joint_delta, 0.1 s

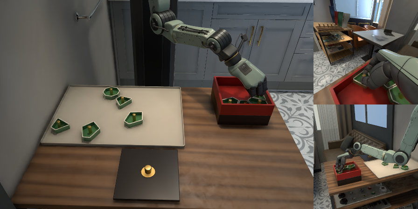R joints -45 12 90 18 -58 15, 437 507 96, -25 40 -88, 81 59 4, 1, tips 20 43 148, 22 70 150, 8 54 76, -13 51 68. Torso joints 726. Camera 1348 238 707, -78 -12 -62, -15 99 0

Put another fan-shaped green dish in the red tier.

R500500496500505499501t500499500i500501500m500499500r500499500
